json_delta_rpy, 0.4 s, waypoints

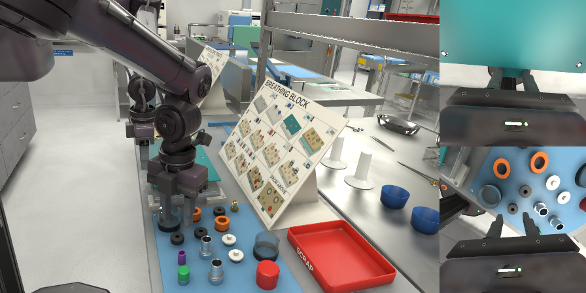R 385 -298 923, 0 0 -100, 73 -68 0, 42. L 340 -13 912, -1 0 -100, 0 -100 0, 40. Base. Camera 297 -837 1321, 27 87 -40, 96 -28 6

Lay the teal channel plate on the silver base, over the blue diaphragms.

{"right": {"position": {"x": 0.0, "y": 0.3, "z": -0.1}}, "left": {"position": {"x": 0.2, "y": -0.1, "z": -18.2}, "rotation": {"roll": -0.2, "pitch": -0.7, "yaw": -0.1}, "grip": 0.00}, "base": {"forward": -0.3, "left": 0.3, "turn_left": 0.0}}
